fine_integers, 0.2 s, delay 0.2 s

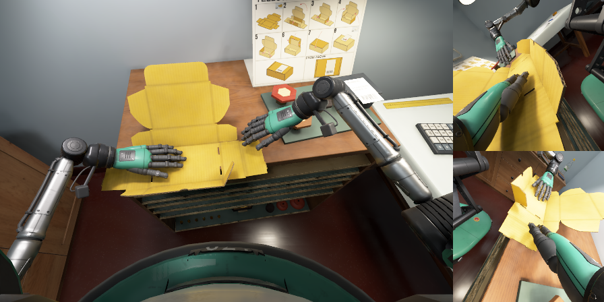R 444 -153 851, 0 -9 -100, 0 100 -9, 25, tips 55 104 74, 26 142 98, -3 144 110, -19 144 98, -40 123 85. L 367 225 792, 8 -25 -96, -17 95 -26, 29, tips 55 -104 74, 25 -143 97, 3 -154 102, -19 -145 96, -40 -123 85. Base. Head 0 54. Camera 92 -1 1358, 54 0 -84, 0 -100 0
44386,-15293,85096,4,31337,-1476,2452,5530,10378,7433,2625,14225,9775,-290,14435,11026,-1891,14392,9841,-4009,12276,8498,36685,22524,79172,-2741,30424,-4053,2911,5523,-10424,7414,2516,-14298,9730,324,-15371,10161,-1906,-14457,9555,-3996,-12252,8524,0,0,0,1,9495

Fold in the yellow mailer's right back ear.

51993,-12665,84041,-810,31381,-1099,2884,5536,10374,7435,2626,14321,9656,380,15336,10229,-1814,14417,9813,-4023,12300,8440,36760,22909,77739,-3193,30839,-2714,1363,5512,-10432,7406,2195,-13651,10382,-280,-13051,12109,-1741,-14395,9831,-3971,-12306,8442,-14,0,4,1,9492
